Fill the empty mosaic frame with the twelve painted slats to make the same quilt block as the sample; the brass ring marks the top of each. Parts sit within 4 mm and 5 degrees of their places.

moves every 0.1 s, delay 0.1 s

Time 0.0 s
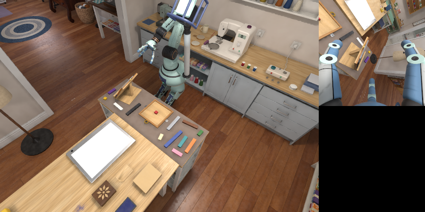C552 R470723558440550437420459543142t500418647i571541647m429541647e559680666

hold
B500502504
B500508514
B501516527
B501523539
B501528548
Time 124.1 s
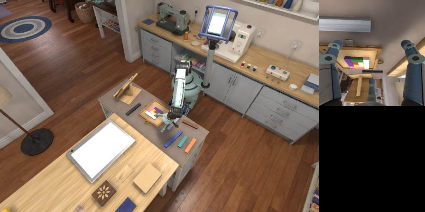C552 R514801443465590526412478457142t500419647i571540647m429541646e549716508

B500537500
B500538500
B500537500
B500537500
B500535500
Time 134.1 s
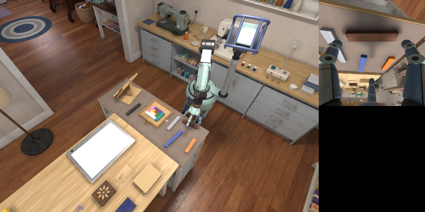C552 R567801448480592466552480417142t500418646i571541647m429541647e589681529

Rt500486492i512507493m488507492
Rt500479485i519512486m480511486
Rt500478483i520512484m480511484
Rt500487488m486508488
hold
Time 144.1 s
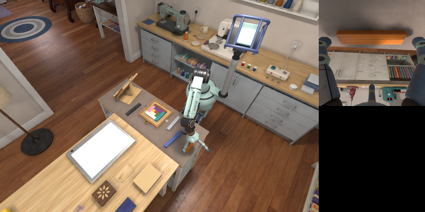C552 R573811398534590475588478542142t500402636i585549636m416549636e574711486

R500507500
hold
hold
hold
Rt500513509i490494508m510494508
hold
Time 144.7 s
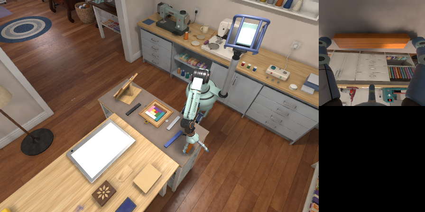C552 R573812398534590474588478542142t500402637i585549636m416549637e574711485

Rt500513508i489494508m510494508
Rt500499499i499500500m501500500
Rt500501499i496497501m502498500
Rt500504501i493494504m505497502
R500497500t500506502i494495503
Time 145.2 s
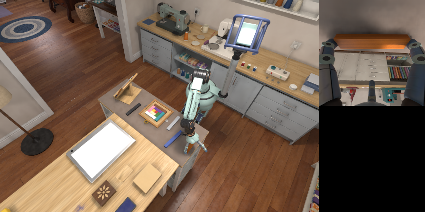C552 R573812398534590474588478542142t500412643i576545643m427542644e574711485

R500490500t500510504i491493505m508496504
R499483502t500510505i492492505m507496503
R497477504500502500500t500509504
R491476509500508500500i492490505
R484480518500515500500
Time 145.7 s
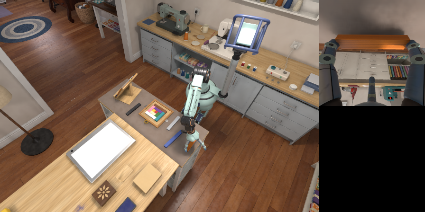C552 R571803399533590473590479538142t500414645i575546643m435537648e575706490

R476486526500522500500
R470494533500528500500
R467499537500532500500
R465500538500533500500
R466500538501533500500
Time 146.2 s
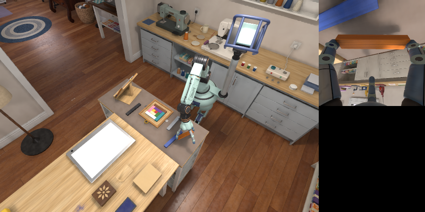C552 R555800417515590459597478487142t500414644i575546643m435537648e576693507

R465500538501533500500i493489505
R466500537501532500500
R465501538501533500500
R465500537501533501500
R465500537501534501500
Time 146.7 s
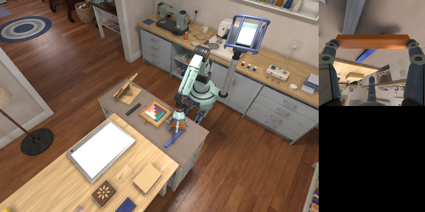C552 R535800438488590458570478432142t500414644i576545643m435537648e578686519

R465500537501534500500
R465500537500533500500
R464501536501533501500
R464500536501533501500
R463500536501533501500
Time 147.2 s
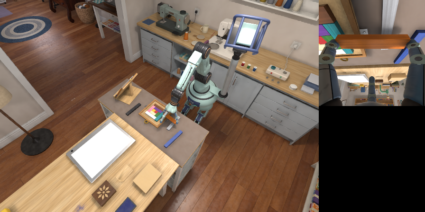C552 R518800456468590471523478405142t500414644i576545643m435537648e579685524

R463499537501534500500
R463499537501534500500
R463499536501534501500
R463500536501534501500
R462499536501534501500
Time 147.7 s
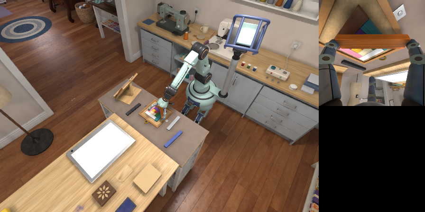C552 R498800477458590495463478410142t500414644i576545643m435537648e575686524

R461500537501534500500
R462501537501534500500
R464504535501532500500
R469506529501527501500
R477507522501521501500
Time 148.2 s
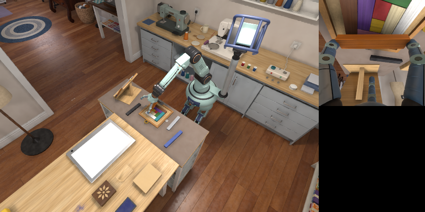C552 R477801498464591523415479452142t500414644i576545643m435537648e560693520

R485507515501514501500
R492504508500507501500
R497502503500502500500
hold
hold
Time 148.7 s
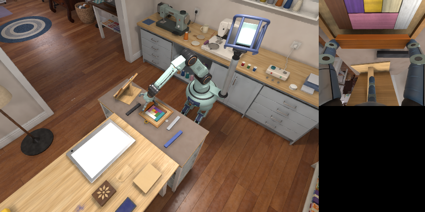C552 R473803503467590528409479463142t500414644i576545643m435537648e556696520

hold
R499503499501500500500
R499507499501501499500
R500508499501501499500
R501507499
R503504498
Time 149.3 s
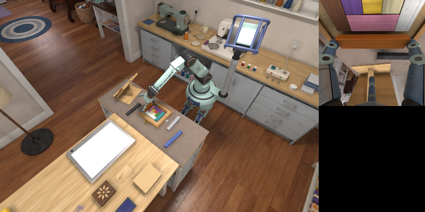C552 R473806503468590529409480464142t500414644i576545643m435537648e554698518

R504503497
R502504498
R501505499
R500506500
R500506500
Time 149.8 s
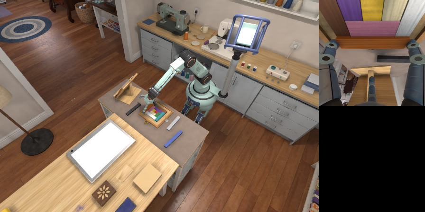C552 R474808502468590529409480464142t500414644i576545643m435537648e554699517

hold
hold
hold
Rt499504501i496495502
Rt500499500i500500501
R500498500t500498499i502501498m498501500
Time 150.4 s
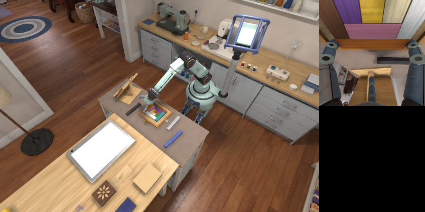C552 R474810502468590529409480464142t500414644i576546643m435537648e553699517

R500496500t500496498i503501497m496502499
R501490500t500491494i508504493m488507494
R501483500t500490493i509504493m485509491
R500477500t500494495i504501497m487508491
R500478500t500498499i500499500m492505494
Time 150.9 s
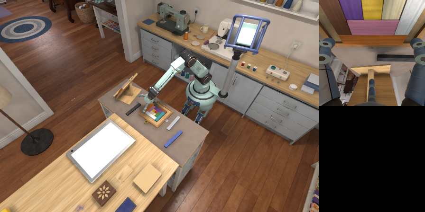C552 R474804502468590529409480464142t500404638i585550637m423545642e556696519

R500486500t500501500
R500495500t500501501
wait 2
Rt500501501i499499501
Rt500504503i496498503m503498503
Rt500509506i492495506m507496506
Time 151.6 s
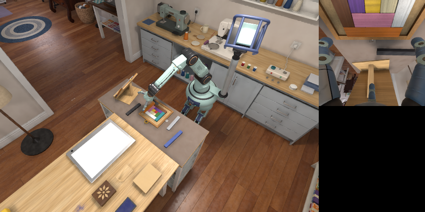C552 R474799502468590529409480464142t500404638i584548637m417548638e558695520

Rt500512507i489494508m510494508
Rt500510505i491495506m509495506
Rt500506503
Ri497498502
hold
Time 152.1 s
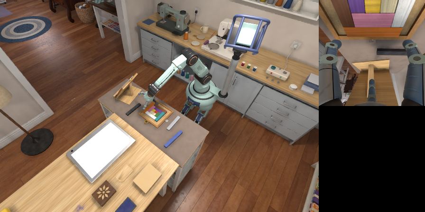C552 R474799502468590529409480464142t500418646i572542646m428542646e558695520

hold
R505498496499502499500t500512500i489494500m511493500
R511496491498506498500
R521496483497511497500t500510500i491495500m510494500
R531497476495515496500t500506500i491495500m510494500
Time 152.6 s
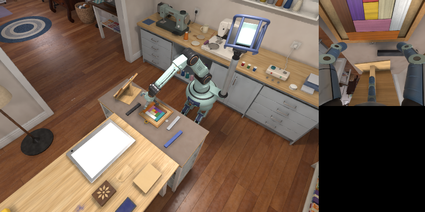C552 R479798498473592529406481473123t500430647i560535647m440535647e559695519

R540498469492519495500t500505500i491494500m510494500
R545499466491522494500t500505500i491495500m510494500
R546500465491523494500t500506500i491495500m510494500
R547500464490524494500t500507500i490495500m510494500
R548500464489524495500t500508500i491494500m510494500
